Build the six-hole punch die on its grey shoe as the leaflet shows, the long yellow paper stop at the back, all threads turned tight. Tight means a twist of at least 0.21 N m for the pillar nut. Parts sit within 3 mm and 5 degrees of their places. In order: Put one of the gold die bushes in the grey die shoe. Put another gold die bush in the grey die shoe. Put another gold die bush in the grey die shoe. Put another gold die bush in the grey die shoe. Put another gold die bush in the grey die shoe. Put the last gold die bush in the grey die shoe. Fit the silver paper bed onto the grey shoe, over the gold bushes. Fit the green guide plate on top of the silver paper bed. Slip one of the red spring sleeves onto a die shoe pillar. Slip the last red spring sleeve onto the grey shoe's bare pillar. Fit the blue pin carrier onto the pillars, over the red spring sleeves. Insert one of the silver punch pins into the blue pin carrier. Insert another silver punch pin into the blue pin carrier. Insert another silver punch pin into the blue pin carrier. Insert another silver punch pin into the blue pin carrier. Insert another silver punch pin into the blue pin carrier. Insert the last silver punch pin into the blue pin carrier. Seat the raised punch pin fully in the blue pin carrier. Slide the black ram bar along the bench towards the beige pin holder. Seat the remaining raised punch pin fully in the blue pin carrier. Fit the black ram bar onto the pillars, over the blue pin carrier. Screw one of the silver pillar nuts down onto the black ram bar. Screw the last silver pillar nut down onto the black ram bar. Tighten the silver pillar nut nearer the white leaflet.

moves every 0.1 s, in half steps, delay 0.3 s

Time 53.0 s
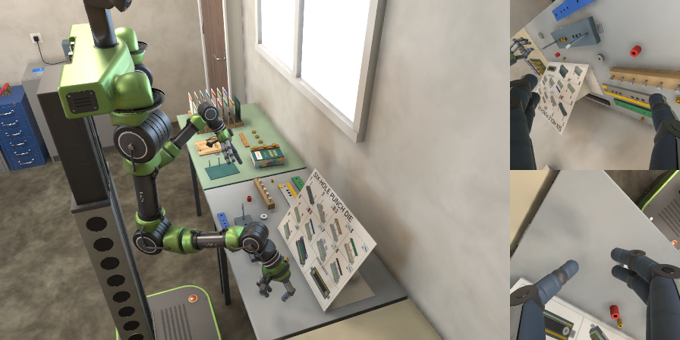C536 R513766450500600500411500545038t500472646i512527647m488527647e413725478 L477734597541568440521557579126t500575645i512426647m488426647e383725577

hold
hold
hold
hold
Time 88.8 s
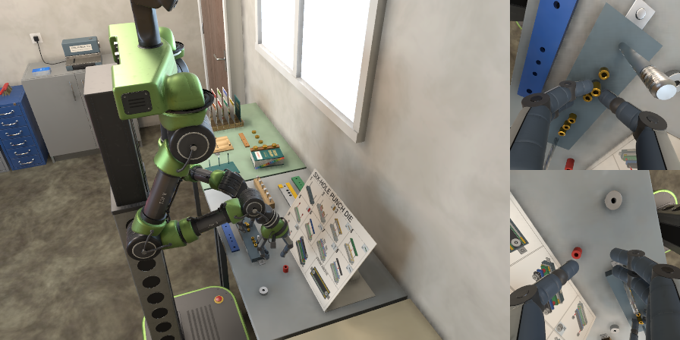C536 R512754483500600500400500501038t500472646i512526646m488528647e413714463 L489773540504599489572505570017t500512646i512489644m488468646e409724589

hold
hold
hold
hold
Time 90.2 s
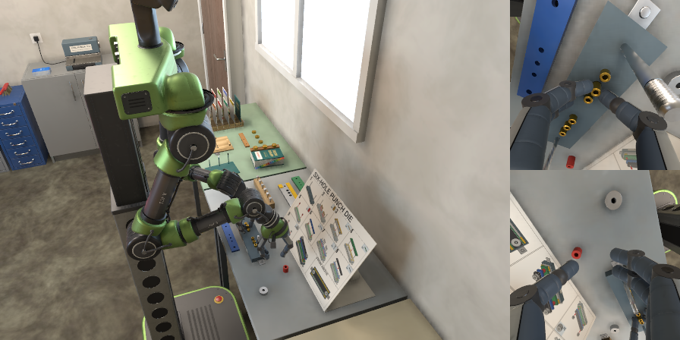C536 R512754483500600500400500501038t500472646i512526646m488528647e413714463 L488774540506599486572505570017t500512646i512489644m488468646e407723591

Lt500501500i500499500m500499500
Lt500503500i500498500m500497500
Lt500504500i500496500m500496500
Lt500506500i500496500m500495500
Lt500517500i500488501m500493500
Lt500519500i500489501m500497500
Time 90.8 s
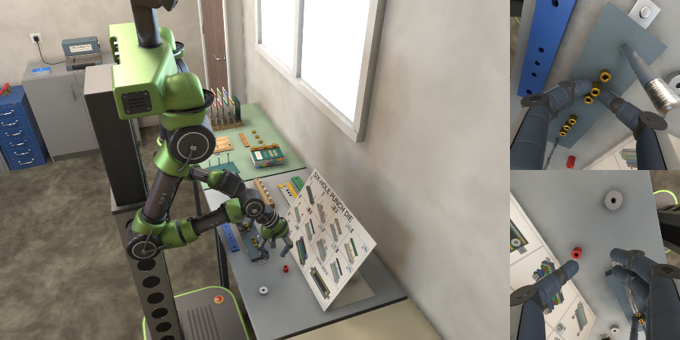C536 R512754483500600500400500501038t500472646i512526646m488528647e413714463 L488774540506599486572505570018t500513645i512488645m488467646e407723591

Lt500518499i500490501m500501500
Lt500513500m500504500
Li500497501m500506500
Lt500503501m500507500
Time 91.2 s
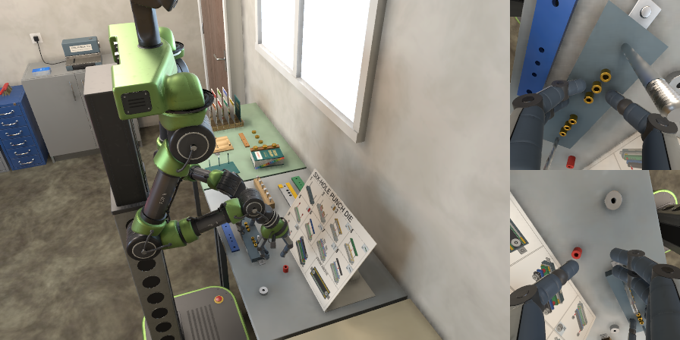C536 R512754483500600500400500501038t500472646i512526646m488528647e413714463 L488774540506599486572505570037t500524645i512479645m488461646e407723591

Lt500501501m500507500
Lt500499501m500507500
Lt500498501
Lt500497501
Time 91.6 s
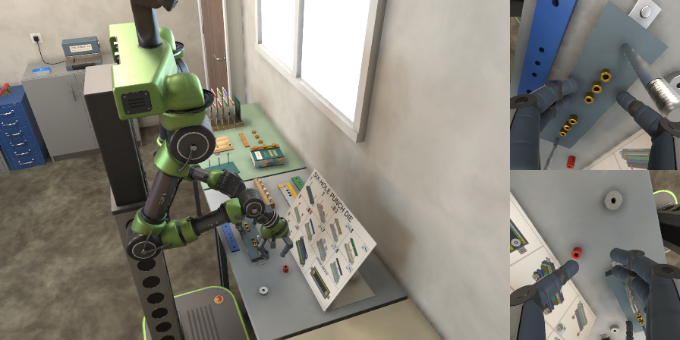C536 R512754483500600500400500501038t500472646i512526646m488528647e413714463 L488774540506599487572505569048t500535645i512473646m488466646e407723591

Lt500496501
Lt500496500
Lt500495500
Lt500495500
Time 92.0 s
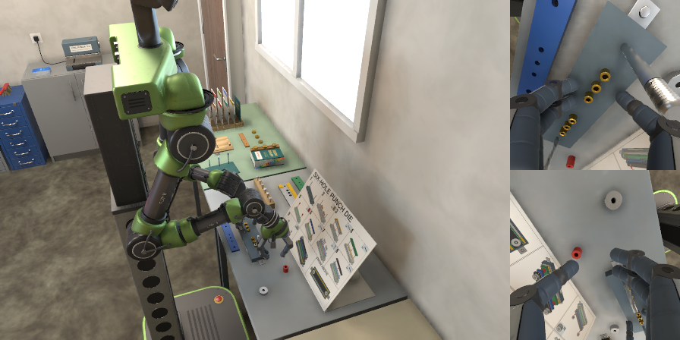C536 R512754483500600500400500501038t500472646i512526646m488528647e413714463 L488774540506599487572505570043t500533646i512473647m488473646e407723591

Lt500495500
hold
hold
Lt500497499
hold
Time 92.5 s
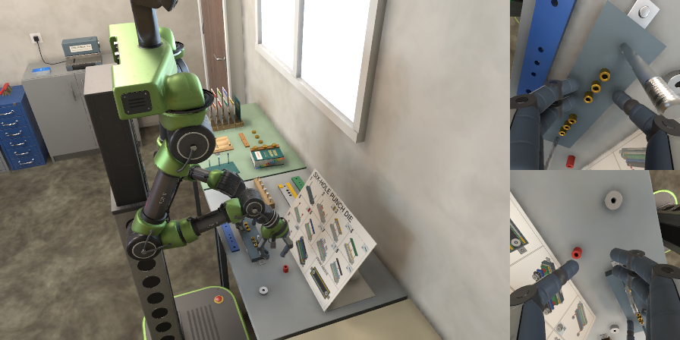C536 R512754483500600500400500501038t500472646i512526646m488528647e413714463 L488774540506599487572505570038t500529646i512473647m488473646e407723591

hold
Lt500499500
Lt500501500
hold
L498492501t500510500i500492500m500492500
L498476501t500521500i500484500m500484500
L507462507500502500500t500520500
L518454517502506499500t500511500
L537456536504510500500t500502500
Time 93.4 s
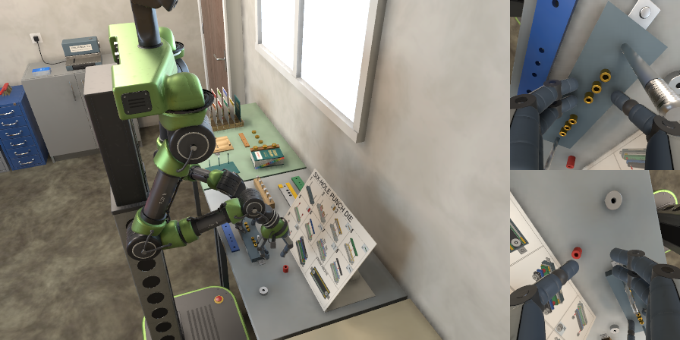C536 R512754483500600500400500501038t500472646i512526646m488528647e413714463 L488773540506599487572505569043t500530645i512470647m488470647e407723591

L557460558507516500500
L576464577507520500500
L589470593507524500500
L596478598509524499500
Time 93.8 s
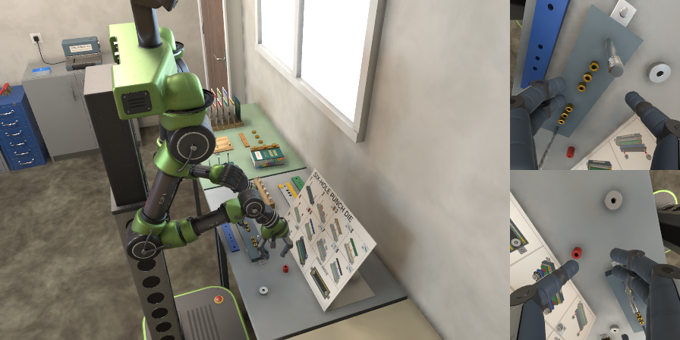C536 R512754483500600500400500501038t500472646i512526646m488528647e413714463 L492767543505599487574505567070t500545645i512458647m488457646e407724589

L599486603509526499500
L600492605509526499500
L600498605509526499500
L600506605509526499500
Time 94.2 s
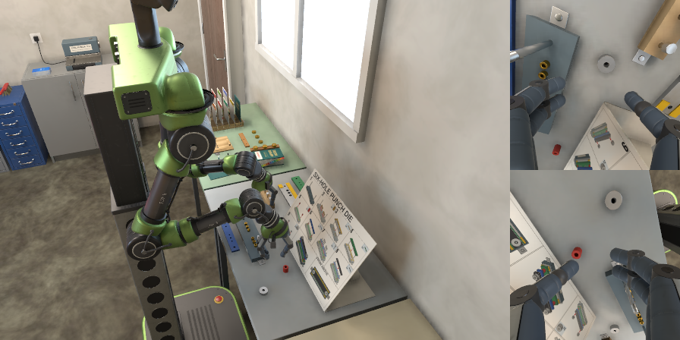C536 R512754483500600500400500501038t500472646i512526646m488528647e413714463 L506762557503600491582503557070t500544645i512457647m488457646e410724583

L599516603510526501500
L591528597510524501500
L581542584507522500500
L562550565507518500500
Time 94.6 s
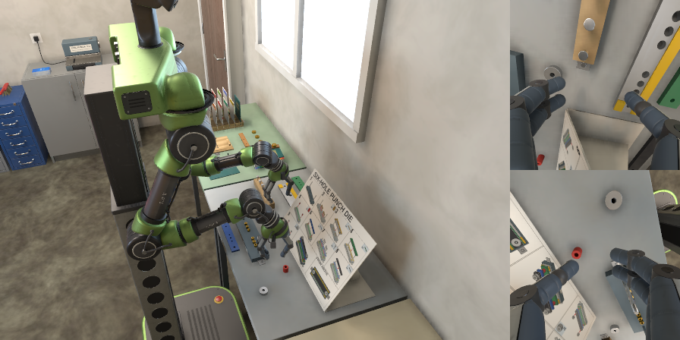C536 R513754483500600500400500501038t500472646i512526646m488528647e413714463 L524763576501600495590501543070t500544645i512457647m488457646e424725578

L540552541504516500500
L519542523
L506526510502506499500
hold
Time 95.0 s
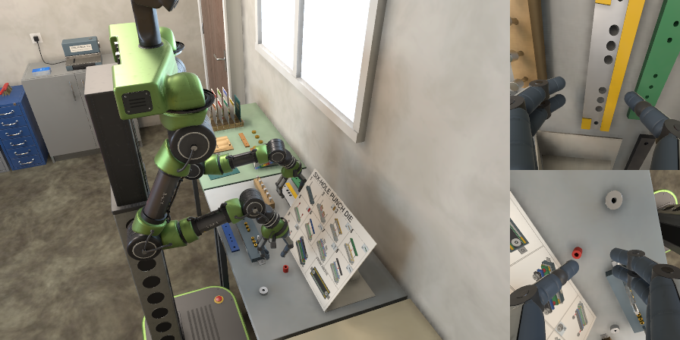C536 R513754483500600500400500501038t500472646i512526646m488528647e413714463 L535769587500600499594501533070t500544645i512457647m488457646e433725579

hold
hold
hold
L497510499t500498500i500501500m500501500
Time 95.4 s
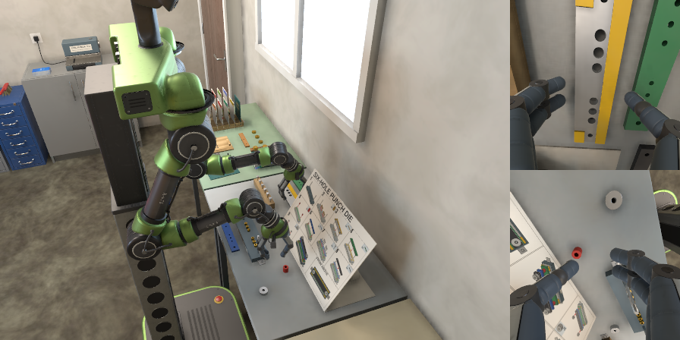C536 R513754483500600500400500501038t500472646i512526646m488528647e412714463 L537773589500600500595500530070t500544645i512457647m488457646e435724579

L496522500t500492500i500505500m500506500
L496530500t500498500i500502500m500502500
L497528502t500492500i500507500m500507500
L498522501t500501500i500501500m500501500
L498518501
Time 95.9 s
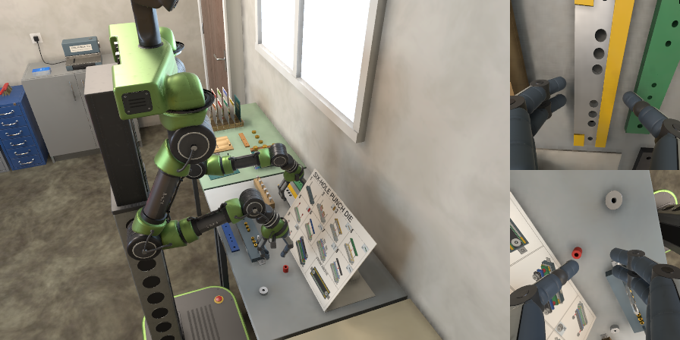C536 R513754483500600500400500501038t500472646i512526646m488528647e413714463 L537775589500600500595500530064t500541645i512459647m488460646e434724579

Lt500502500
hold
Lm500499500
hold
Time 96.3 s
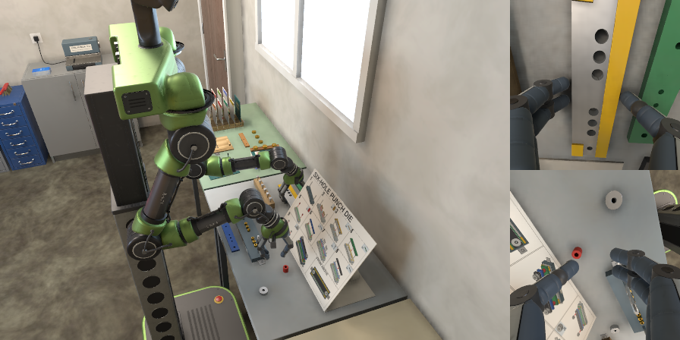C536 R513754483500600500400500501038t500472646i512526646m488528647e413714463 L537779589500600500595500530061t500540645i512462647m488462646e434724579

Li500499500
hold
Lt500495500i500505500m500505500
hold
Lt500495500
Lt500495500i500505500m500505500
Lt500499500i500505500m500505500
Lm500500501
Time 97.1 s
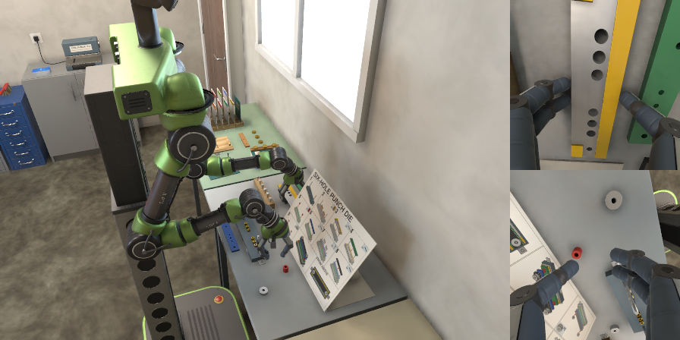C536 R512754483500600500400500501038t500472646i512526646m488528647e413714463 L537779589500600500595500530054t500536645i512465646m488465646e434724579

Lt500496500i500502500m500503500
Lt500489498i500507499m500507499
Lt500483496i500511498m500512498
Lt500482496i500512498m500513498
Li500514497m500514497
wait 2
L498480501
L495458503
L489426512
L477406519
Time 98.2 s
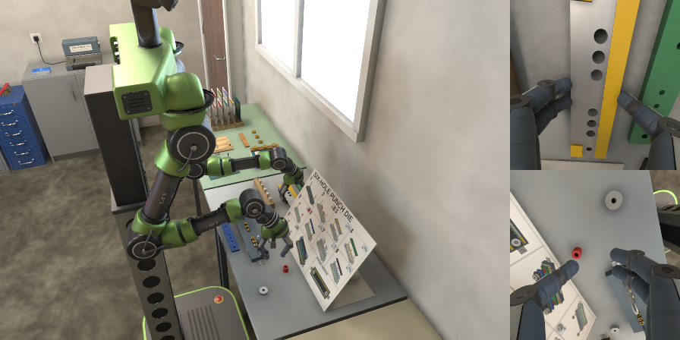C536 R512754483500600500400500501038t500472646i512526646m488528647e413714463 L537779589500600499595500530050t500534645i512466646m488466646e434724579

L459400518
L443408507
L429418481500498500500
L418428455
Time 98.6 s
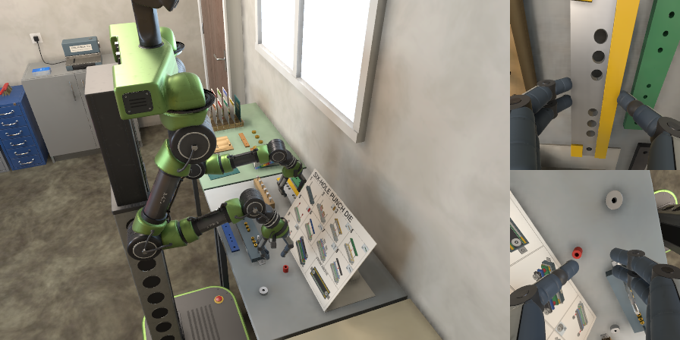C536 R513754483500600500400500501038t500472646i512526646m488528647e413714463 L535769591500600500595500530050t500534645i512466646m488466646e433724579

L417436427
L419444407
L424452389
L432460380
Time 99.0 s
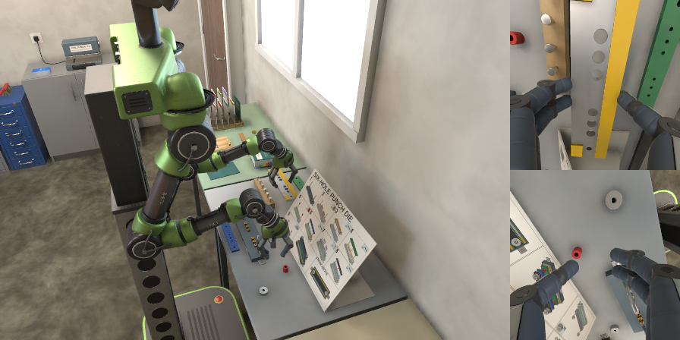C536 R513754483500600500400500501038t500472646i512526646m488528647e412714463 L524756588500600500595500531050t500534645i512466646m488466646e426725579

L441466372
L451472368
L459480363
L468486362498498501500
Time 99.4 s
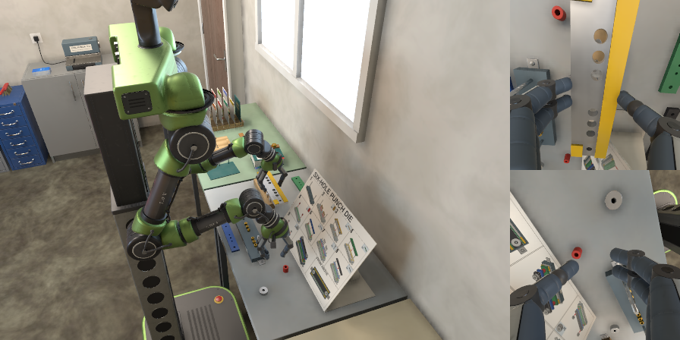C536 R512754483500600500400500501038t500472646i512526646m488528647e413714463 L511748568500600500595500531050t500534645i512466646m488466646e416725580

L478498370
L489510384
L497522415
L501526445
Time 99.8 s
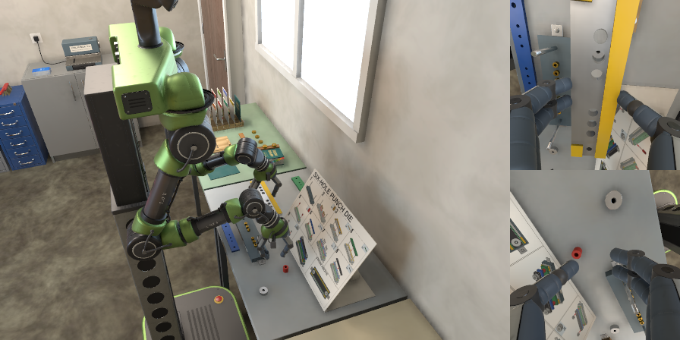C536 R513754483500600500400500501038t500472646i512526646m488528647e413714463 L505746547500600500595500531050t500534645i512466646m488466646e420725579

L501522471
hold
hold
hold
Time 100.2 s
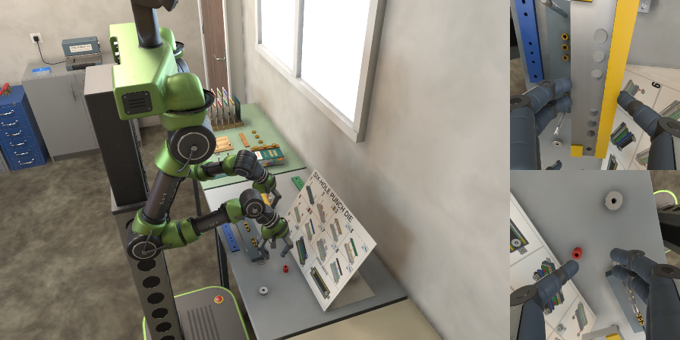C536 R513754483500600500400500501038t500472646i512526646m488528647e413714463 L505749536500600500595500532050t500534645i512466646m488466646e423725577

hold
L480496494
L460496489
L440498483
L433498480
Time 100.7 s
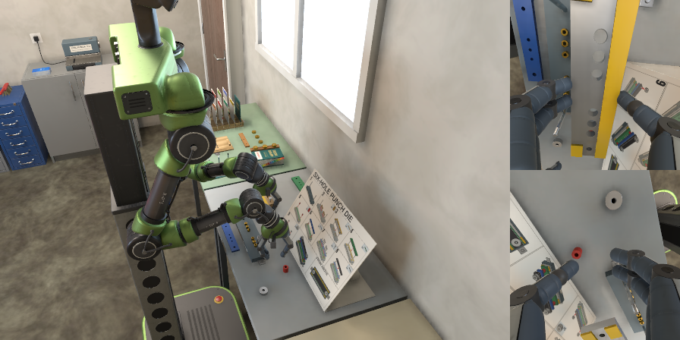C536 R513754483500600500400500501038t500472646i512526646m488528647e413714463 L505750534500600499595500532050t500534645i512466646m488466646e423725577

L436500481
L446502484
L463504490
L481506495
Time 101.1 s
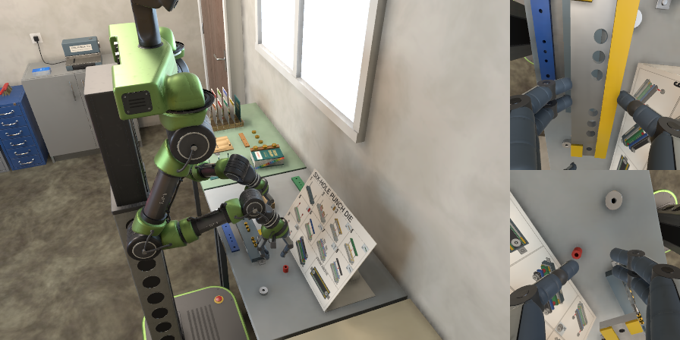C536 R512754483500600500400500501038t500472646i512526646m488528647e413714463 L497750532500600499595500532050t500534645i512466646m488466646e420725580

L492506498
L497506499
L498508501
L498508501
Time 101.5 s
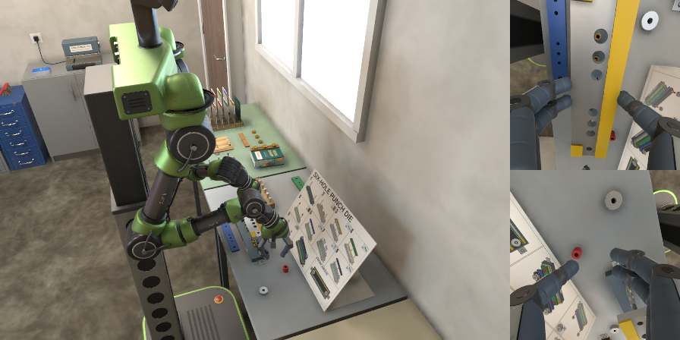C536 R512754483500600500400500501038t500472646i512526646m488528647e413714463 L491751530500600499595500532050t500534645i512466646m488466646e417725583

L498506501
L498502501
L499500503
L498500504
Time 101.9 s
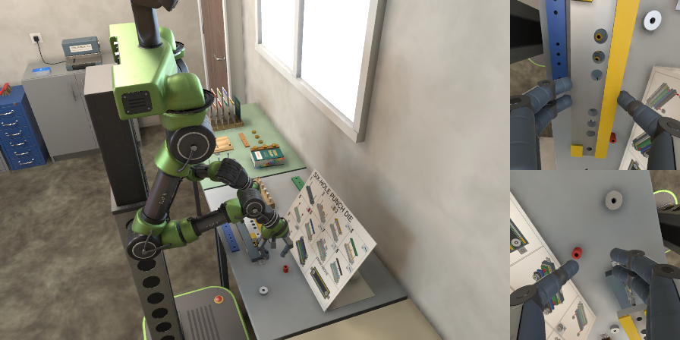C536 R513754483500600500400500501038t500472646i512526646m488528647e413714463 L491753530500600499595500532050t500534645i512466646m488466646e417725583

hold
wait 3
L497502499
L498506497
L498510497
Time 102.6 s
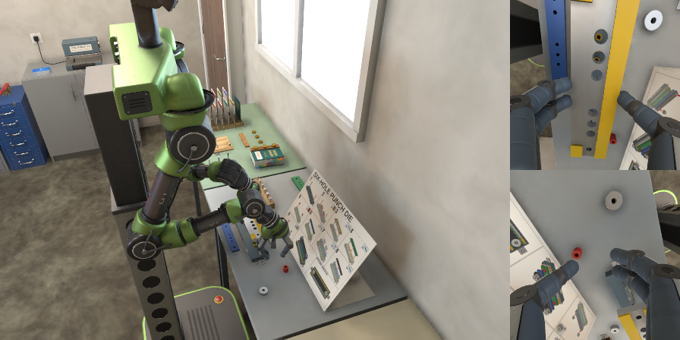C536 R513754483500600500400500501038t500472646i512526646m488528647e413714463 L491754530500600499595500532050t500534645i512466646m488466646e416725584

L496510498
L496510498
L497508499
L498504501
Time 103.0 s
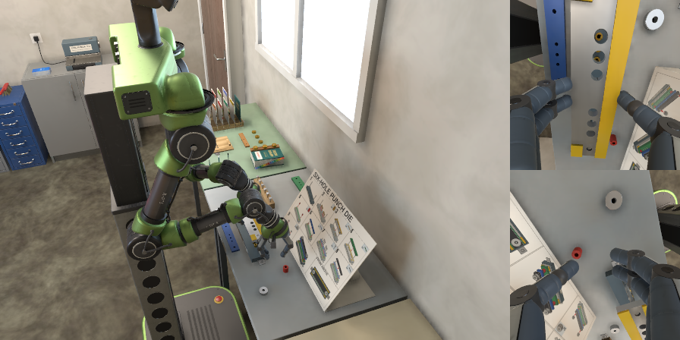C536 R513754483500600500400500501038t500472646i512526646m488528647e413714463 L491755530500600499595500532050t500534645i512466646m488466646e416725584

L501502502
hold
L503502501
hold
